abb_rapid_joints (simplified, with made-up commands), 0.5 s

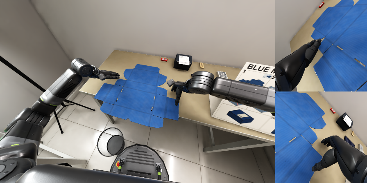R joints 89 52 -92 121 54 -75 74, 459 -173 844, -13 2 -99, 99 1 -13, 96, tips 15 -8 124, 21 103 125, 4 103 125, -13 103 122, -28 101 104. L joints 45 49 -33 105 57 -78 10, 516 258 832, -7 2 -100, -90 42 7, 30, tips 56 -104 74, 27 -143 97, 5 -154 102, -18 -145 97, -40 -123 85. Torso joints 227. Base. Head 7 47. Camera 123 10 1306, 60 8 -80, 12 -99 -1
T_ROB_R: MoveAbsJ [88.8,52.3,-92.0,121.4,54.1,-74.8,74.2], v10, fine, tool0;
T_ROB_R: g_MoveTo 96.0;
T_ROB_R: Set_thumb [15.5,-8.3,124.1];
T_ROB_R: Set_index [21.0,102.9,125.2];
T_ROB_R: Set_middle [4.0,103.2,125.5];
T_ROB_R: Set_ring [-12.6,102.8,121.5];
T_ROB_R: Set_little [-28.0,101.3,103.9];
T_ROB_L: MoveAbsJ [45.1,48.6,-32.5,105.2,57.0,-77.7,9.9], v10, fine, tool0;
T_ROB_L: g_MoveTo 29.6;
T_ROB_L: Set_thumb [55.5,-103.8,74.2];
T_ROB_L: Set_index [26.6,-143.3,97.3];
T_ROB_L: Set_middle [4.5,-153.5,101.8];
T_ROB_L: Set_ring [-18.0,-144.7,97.4];
T_ROB_L: Set_little [-39.8,-123.0,84.8];
Set_torso [227.1];
Set_base [0.0,0.0,0.0];
Set_head [6.7,46.8];

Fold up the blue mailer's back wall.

T_ROB_R: MoveAbsJ [88.5,56.5,-90.4,120.5,57.1,-67.2,66.8], v40, fine, tool0;
T_ROB_R: g_MoveTo 82.4;
T_ROB_R: Set_thumb [15.0,-1.4,124.4];
T_ROB_R: Set_index [20.9,95.0,125.3];
T_ROB_R: Set_middle [4.0,94.9,125.5];
T_ROB_R: Set_ring [-12.6,94.1,121.5];
T_ROB_R: Set_little [-28.0,95.9,106.5];
T_ROB_L: MoveAbsJ [35.4,50.4,-31.3,112.2,61.5,-63.7,-2.8], v150, fine, tool0;
T_ROB_L: g_MoveTo 29.3;
T_ROB_L: Set_thumb [55.6,-104.1,74.2];
T_ROB_L: Set_index [26.6,-143.3,97.2];
T_ROB_L: Set_middle [4.6,-153.1,102.1];
T_ROB_L: Set_ring [-18.0,-144.7,97.3];
T_ROB_L: Set_little [-39.6,-122.7,85.5];
Set_base [-0.2,0.0,0.0];
